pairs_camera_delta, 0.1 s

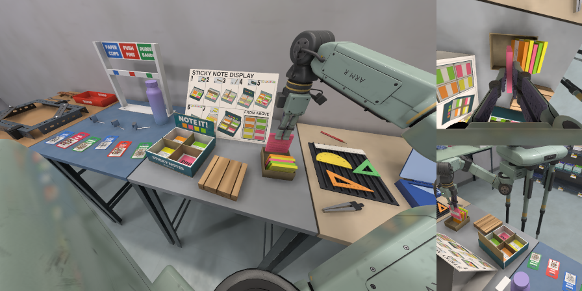R 220 -42 502, 0 77 64, -11 64 -76, 10. Base. Camera 443, 0 -77 -64

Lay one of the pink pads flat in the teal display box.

position x=-36 y=-9 z=-8 rotation rx=-1.5 ry=-13.3 rz=-9.8 grip=-3 | base forward=+0 left=+0 turn_left=+0.0
